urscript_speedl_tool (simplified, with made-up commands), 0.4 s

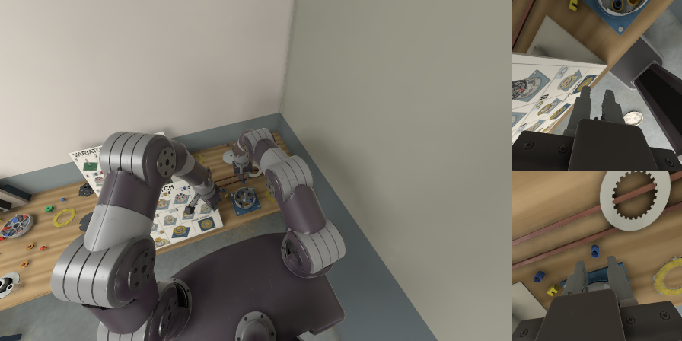R -66 834 540, 0 100 0, 99 0 17, 30. L -179 709 314, 0 100 0, 75 0 -66, 19. Base. Camera 1755, 0 82 57, 100 0 0

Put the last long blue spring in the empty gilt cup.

right: speedl(in_tool([0.016, -0.007, 0.085, 0.00, 0.00, 0.00]), a=5)
right: rq_move(173)
left: speedl(in_tool([0.001, -0.001, 0.000, 0.00, 0.00, 0.00]), a=5)
left: rq_move(203)
set_base([0.000, 0.000, 0.000])
